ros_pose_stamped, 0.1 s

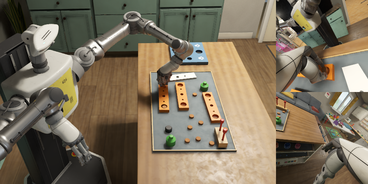R 378 -218 196, 0 0 -100, 98 -21 0, 104, tips 9 -10 133, 25 112 135, 7 113 135, -11 113 131. L 443 477 51, -1 -3 -100, 58 82 -3, 10, tips 15 -31 134, 17 -67 136, 7 -48 68, -11 -46 60. Base. Camera 919 -731 1052, -36 68 -63, 89 45 -2
right_pose: {position: {x: 0.3784, y: -0.2183, z: 0.1958}, orientation: {x: -0.777, y: -0.629, z: 0.002, w: 0.001}}
right_gripper: {position: 0.1037}
right_thumb: {thumb_x: 0.0088, thumb_y: -0.0100, thumb_z: 0.1331}
right_index: {index_x: 0.0249, index_y: 0.1123, index_z: 0.1349}
right_middle: {middle_x: 0.0065, middle_y: 0.1127, middle_z: 0.1353}
right_ring: {ring_x: -0.0114, ring_y: 0.1131, ring_z: 0.1313}
left_pose: {position: {x: 0.4426, y: 0.4771, z: 0.0513}, orientation: {x: -0.303, y: -0.953, z: 0.017, w: 0.002}}
left_gripper: {position: 0.0100}
left_thumb: {thumb_x: 0.0154, thumb_y: -0.0313, thumb_z: 0.1344}
left_index: {index_x: 0.0166, index_y: -0.0666, index_z: 0.1357}
left_middle: {middle_x: 0.0073, middle_y: -0.0484, middle_z: 0.0684}
left_ring: {ring_x: -0.0112, ring_y: -0.0462, ring_z: 0.0605}
base: {forward: 0.0000, left: 0.0000, turn_left: 0.000}

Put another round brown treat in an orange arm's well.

right_pose: {position: {x: 0.3785, y: -0.2180, z: 0.1958}, orientation: {x: -0.777, y: -0.629, z: 0.002, w: 0.001}}
right_thumb: {thumb_x: 0.0088, thumb_y: -0.0099, thumb_z: 0.1331}
right_index: {index_x: 0.0249, index_y: 0.1122, index_z: 0.1349}
right_ring: {ring_x: -0.0114, ring_y: 0.1130, ring_z: 0.1314}
left_pose: {position: {x: 0.4425, y: 0.4773, z: 0.0513}, orientation: {x: -0.303, y: -0.953, z: 0.016, w: 0.003}}
left_gripper: {position: 0.0000}
left_thumb: {thumb_x: 0.0154, thumb_y: -0.0368, thumb_z: 0.1333}
left_index: {index_x: 0.0176, index_y: -0.0602, index_z: 0.1345}
left_middle: {middle_x: 0.0073, middle_y: -0.0479, middle_z: 0.0706}
left_ring: {ring_x: -0.0112, ring_y: -0.0452, ring_z: 0.0626}
